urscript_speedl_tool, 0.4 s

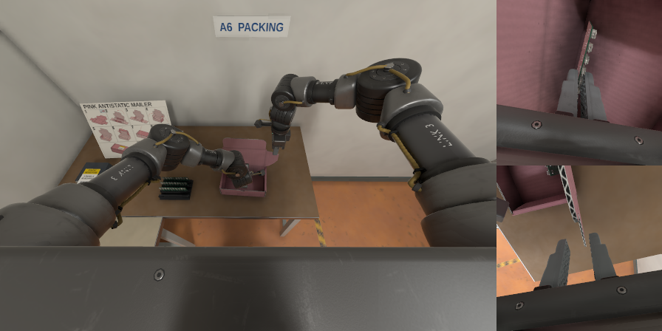R 119 601 461, 0 100 0, 6 0 100, 26. L -19 765 429, 4 84 55, -6 55 -84, 6. Base. Head 0 58. Camera 1618, 0 85 53, 100 0 0

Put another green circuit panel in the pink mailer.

speedl(in_tool([0.000, 0.000, 0.000, 0.00, 0.00, 0.00]), a=5) # right
rq_move(196) # right
speedl(in_tool([0.000, 0.046, 0.011, -0.23, 0.00, 0.00]), a=5) # left
rq_move(211) # left
set_base([0.000, 0.000, 0.000])
set_head([0.00, 0.00])
